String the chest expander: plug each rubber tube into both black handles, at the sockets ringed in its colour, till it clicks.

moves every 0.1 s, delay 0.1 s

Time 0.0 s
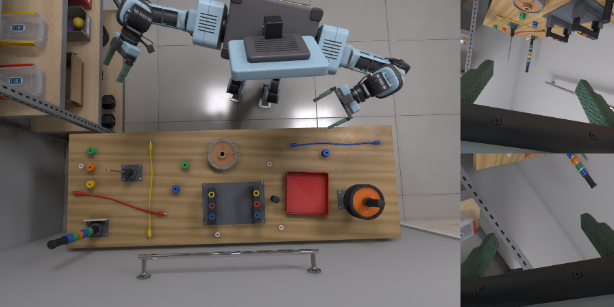C584 R390761351443541429559460430110e396797435 L588784319418540459543497410110e681813374

hold
L500499500
R500501500 L500498500
Re501499502 L500495500e499498498
L500493500
Re501497504 L500491501e499494498
Re501497505 L500490501e499492498
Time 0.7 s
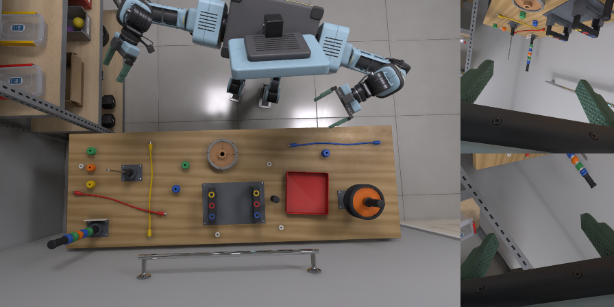C584 R390762351443541429559460430110e396797436 L588782319418540459543497410110e681811373

Re502496506 L500486500e500488499
R500502499e502497506 L500486500e500487499
Re502495507 L500483500e500485499
Re503495508 L500482500e499484499
Re503495508 L500481500e500482499
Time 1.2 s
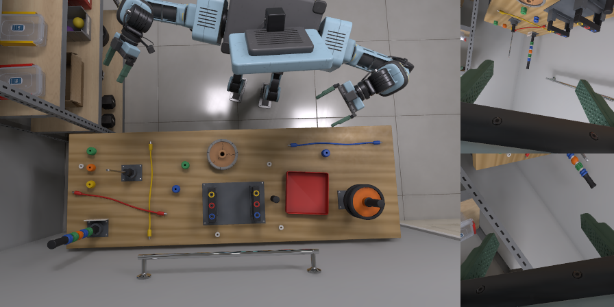C584 R390761351443541429559460430110e397794439 L588773319418540459543497410110e680803372

Re503495508 L500480500e500481499
Re504495508 L500479500e500480499
Re505493509 L500477500499500500500e500479500
Re505493509 L500477500e500479500
Re505493509 L500478500e500478500
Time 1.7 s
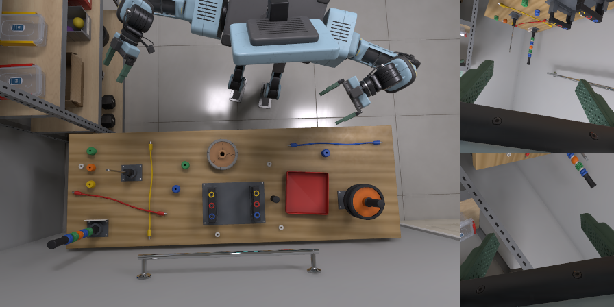C584 R390761351443541429559460430110e399791443 L588763319418540459543496410110e680794371

Re505493509 L500478500e500478500
Re506492509 L500477500e500478500
Re506491509 L500477500e500478501
Re506490509 L500479500e500478502
Re506490509 L500481500e500480502
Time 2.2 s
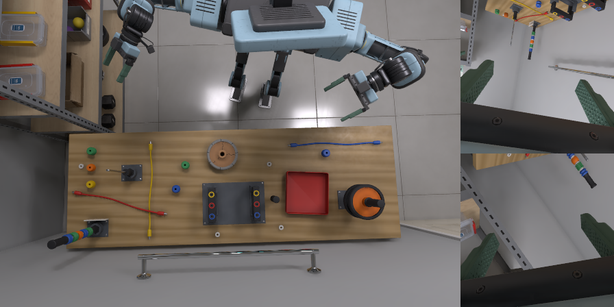C584 R390762351443541429559460430110e402787448 L588750319418539459543496410110e680782371

R500499499e506490509 L500481500e500481502
Re507489509 L500483500e499482504
Re507488510 L500485500e500483505
Re505489509 L500487500e500485504
R500500501e504491507 L500489500e500487502
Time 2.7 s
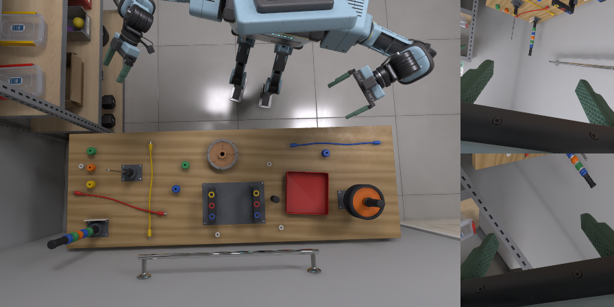C584 R390761351443541429559460430110e406781453 L588741319418540459543496410110e680772373

Re503494505 L500491499e500489501
R500498500e502495503 L500492499e500491501
Re501496502 L500494499e500494500
R500498500 L500497500501500500500e500497500
L500500500e499500499
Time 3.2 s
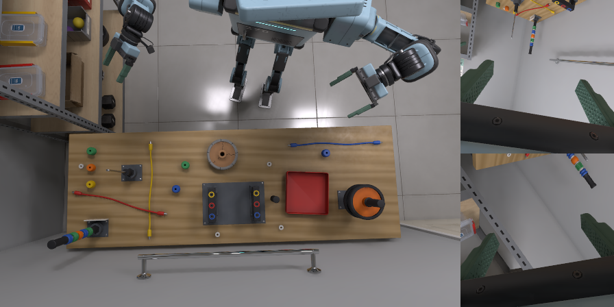C584 R390761351443541429559460430110e407778456 L588736319418540459543496410110e680766374

Le500500500
hold
hold
hold
R505505500499502496500 L497500498502501503500
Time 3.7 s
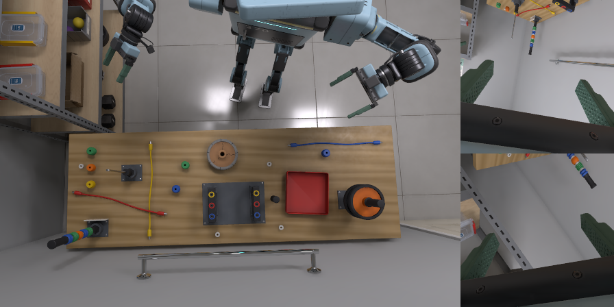C584 R390761351443541429559460430110e407777456 L588736319418540459543497410110e680766373

R510513499500504491495 L493503494506503507495
R516523498500506484500 L487506490511505513500
R522531498501509478495 L483508488515506518496
R527538498502510474500 L481511485517505521500
R529539498502510473496 L483512481518503522495
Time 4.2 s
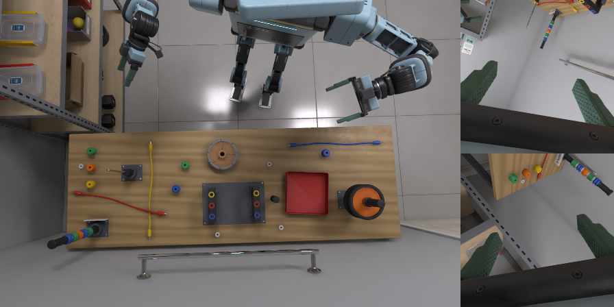C584 R400775350450559436534445423101e405775452 L580740314407525474532527409101e678770372

R531541498503510473500 L486514477519499523500
R532542497504510473495 L489517474519495522495
R534541496505508472500 L493521472519492520500
R536540496506507473495 L497525471519490519495
R536533496506506476500 L500526474517488516500
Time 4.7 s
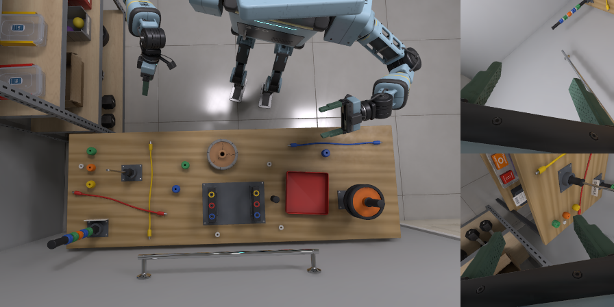C584 R416796349473581447495444417087e403773448 L575749301404498471521564426086e673782370

R535525495506504480500e491478484 L502525478515488512500
R532520495506503482495e490473485 L503523481513489509495
R528515495506502485500e496494483 L504523483511489507500
R526509494505501488500e503523482 L505521485510490505500
R527508494505500489500e507535480 L505521487510491504500
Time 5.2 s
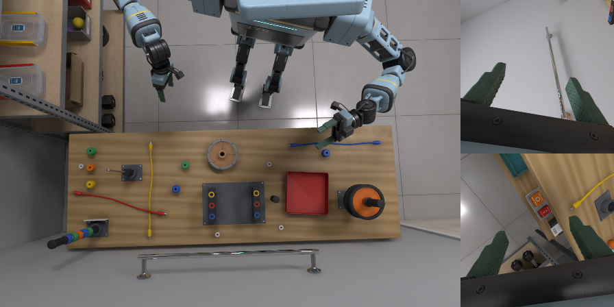C584 R433808346499591458472459413082e399765439 L576762290414490450519585450081e671788374

R526508495505500490495e508532480 L505521488509491504495
R528507494505499490500 L505523488510490504500
R531507493506499490500 L507526488511488503500e514457489
R532506492507499491500 L511528488511487502500e509462489
R535507492508498491495 L514535487513485502494
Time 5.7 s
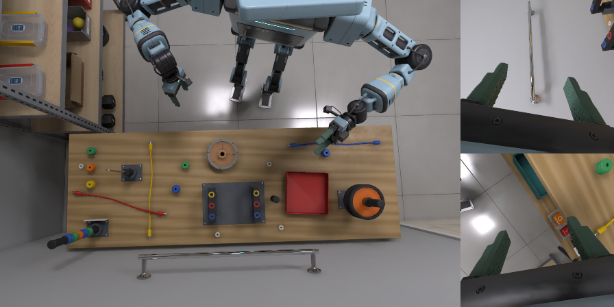C584 R448812343516593468465475410077e404782427 L579775283426496433521594472076e677774372

R544508491510497490500 L518544487516482501500
R550510489512496491495 L522553488519480499495
R552510488513495493500 L525556492520479496500
R553511488513494496495e528513450 L528557496521478494495
R552511488512494499500e525501450 L530555501522479492500
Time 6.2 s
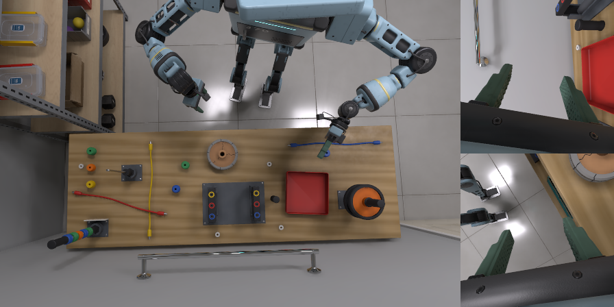C584 R476818337533594492471502404062e419796400 L592803277458526413527595515060e677769367

R551512489511494502495e526496451 L531553505522480491495
R550516490510493505500e529493451 L532551508522481489500
R548518490509493508495e532491453 L533547511522482488496
R546519490507494511500e537488454 L534541514522484488500
R546521490505495514495e542486456 L534537516523485487495
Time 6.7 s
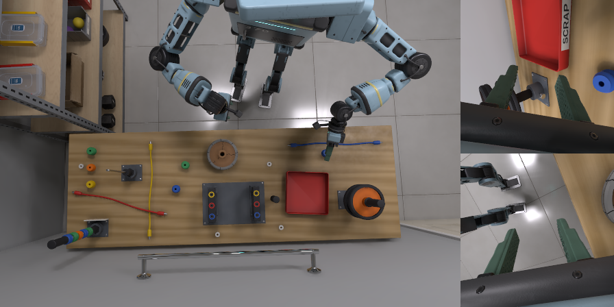C584 R500826331524596512480516403052e431793378 L608828281492562422531576557051e675772364

R545521489502496516500e547482458 L533532518524486487500
R544522489500497518495e555483462 L532528520525487487496
R544521488498498520500e562481465 L531521521525488487500
R544521488496498520497e567483472 L528516522525490487496
R542519487494499519500e570488483 L525510521525491489500
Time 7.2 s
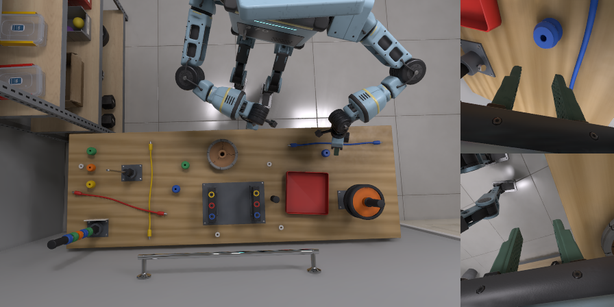C584 R525838325490598514482512403039e459784356 L625843291526587458528535589038e671775360

R538517489494500517500 L521505519523492491500
R528512492495501512500 L515502514517494493500
R517508495496501507500 L509501509511497495500
R507503498 L503500504505498498500
R502501500499499500497
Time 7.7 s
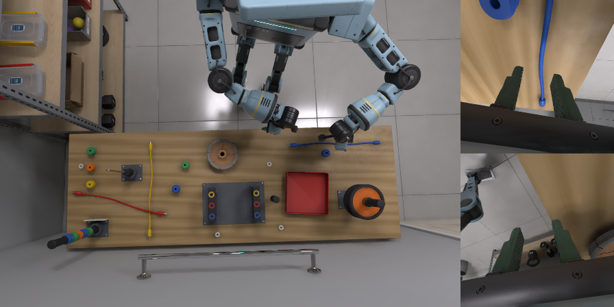C584 R540844321467594506480500402039e490781352 L634845299541591490521501598038e667777355

R500500500500499500497 L500499500500500500500
R500500500500500500500
hold
hold
hold
B504503507
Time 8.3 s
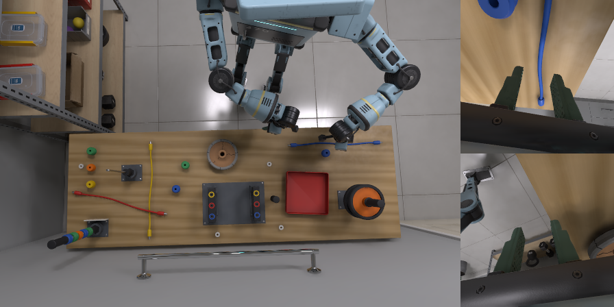C584 R540844321467594506480499402036e491781352 L634845299541591491520501598038e667777355

B514510522
B525518539
B533525553
B538529560
B537528559
